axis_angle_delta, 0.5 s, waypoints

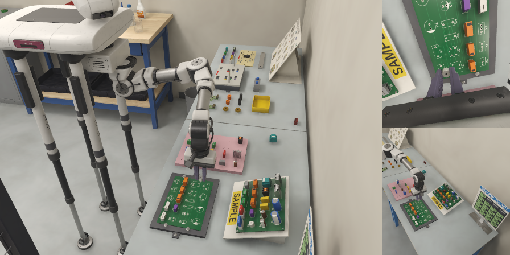R 666 -350 67, -1 0 -100, -100 0 1, 16. Base. Camera 885 -1240 952, -22 78 -58, 97 24 -4

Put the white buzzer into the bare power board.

position: -5.7 -13.7 -1.2; rotation: -0.93 -0.35 -0.09 0.3; gripper: 0.9
